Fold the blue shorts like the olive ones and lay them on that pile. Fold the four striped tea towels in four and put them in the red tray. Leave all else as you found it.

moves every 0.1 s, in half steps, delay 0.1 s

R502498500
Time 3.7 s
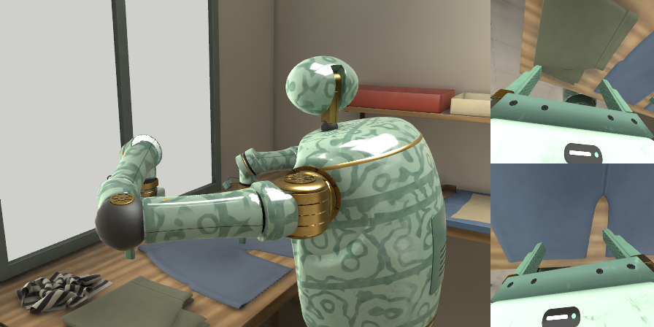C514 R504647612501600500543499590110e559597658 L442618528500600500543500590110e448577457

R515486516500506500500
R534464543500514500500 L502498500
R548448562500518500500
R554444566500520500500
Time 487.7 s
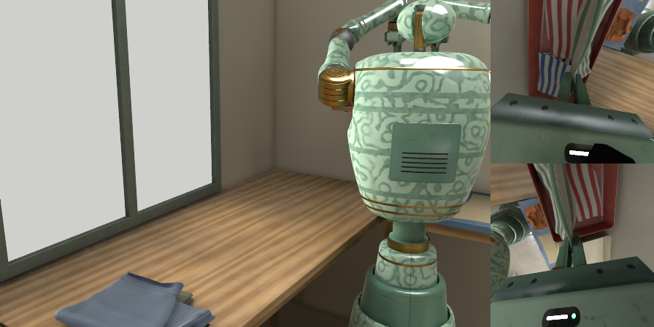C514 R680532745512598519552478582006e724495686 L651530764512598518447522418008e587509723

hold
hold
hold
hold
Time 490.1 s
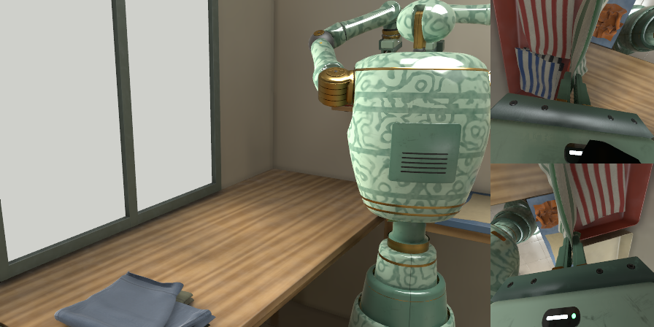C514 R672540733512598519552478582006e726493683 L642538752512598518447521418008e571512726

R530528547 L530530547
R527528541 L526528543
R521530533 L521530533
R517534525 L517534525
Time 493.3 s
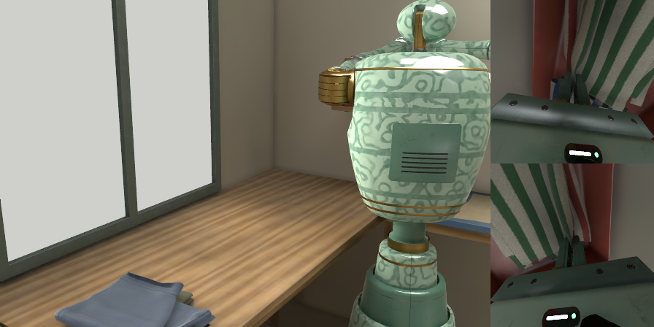C514 R695568769521592532550462578006e731519696 L666566788521592532450539422008e599533726

hold
hold
hold
R494470490498500500500 L494470492498500500500
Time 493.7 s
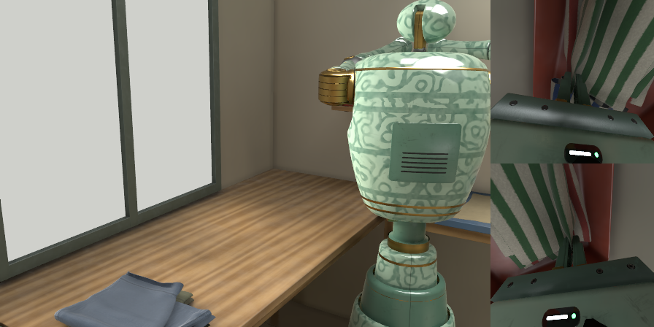C514 R695568769521592533550461578006e731519696 L666566788521592533450539422008e599533726

R487442482496500502500 L489442482496500502500
R483434475 L483434473496500502500
R481444469496500502500 L481444469496500502500
R481450469494500502500 L481450469494500504500
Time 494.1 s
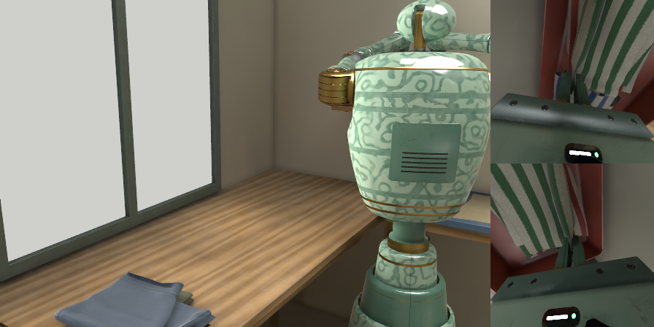C514 R693559766520593531550463578006e730514694 L664557785520593531450537422008e598529726

R481450469494500504500 L481450469494500504500
R481452467496500504500 L481450469494500502500
R479450467496500502500 L481450467496500502500
R479448467494500502500 L479448467496500504500
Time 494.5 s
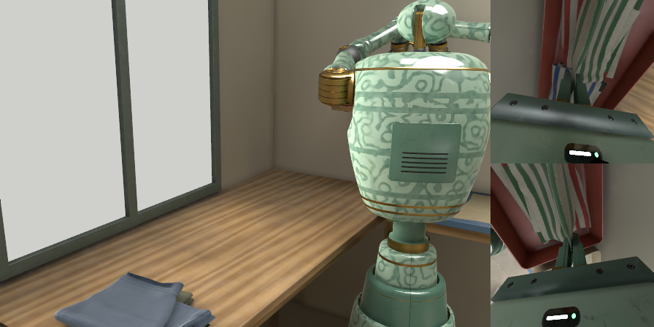C514 R689548759517594528551467580006e729507692 L660547778518594528449533420008e594523726

R479448465 L477448465496500504500
R479446463496502502500 L479446463496500502500
R477446463 L477446463496500502500
R477446463496500502500 L477446465496500502500
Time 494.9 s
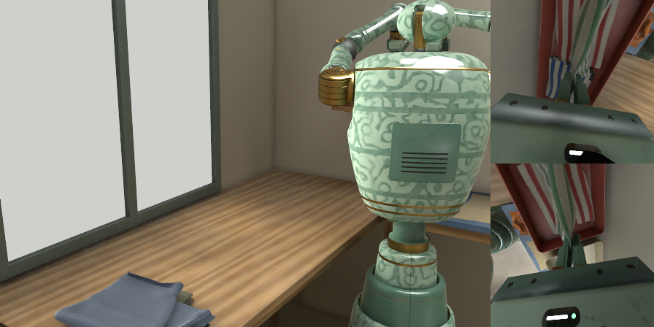C514 R685537752516595525552470580006e726499688 L655536771516595526449530420008e590516725

R477448463 L477446463496500502500
R472454455 L472454455
R468462447 L468462449
R464466443 L462466445
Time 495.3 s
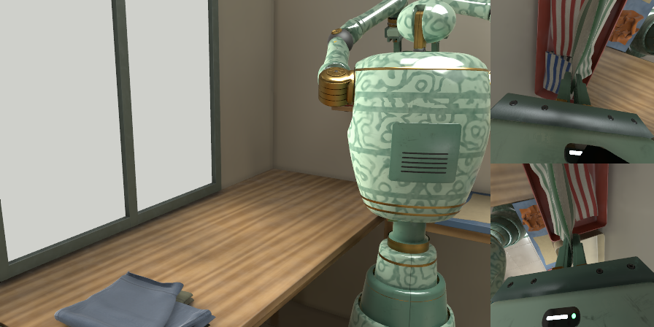C514 R679527744515596524552472581006e723491683 L650525763515596524448528419008e585509723

R466470447 L464468447
R481480467 L479480467
R494492488 L494492486
hold
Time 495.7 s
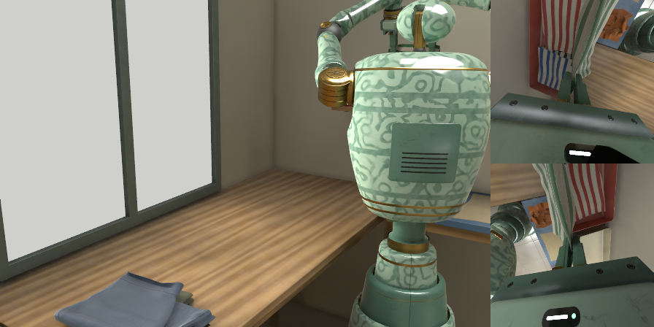C514 R673521734515596524552471581006e720485678 L643519753515596524448528419008e576503722

L502502502498500500500
R500500498498500500500
hold
L500498498
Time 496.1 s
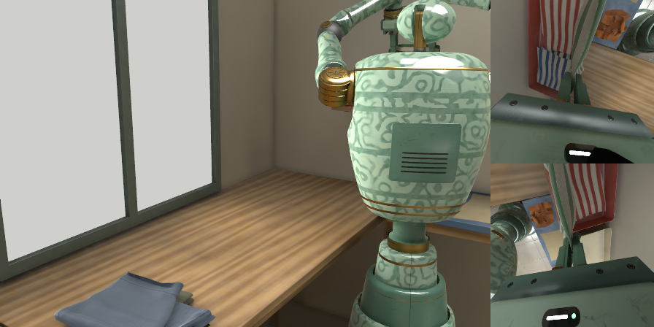C514 R673521734515596523552472581006e720485678 L644519753515596523448527419008e576503722

hold
hold
hold
hold
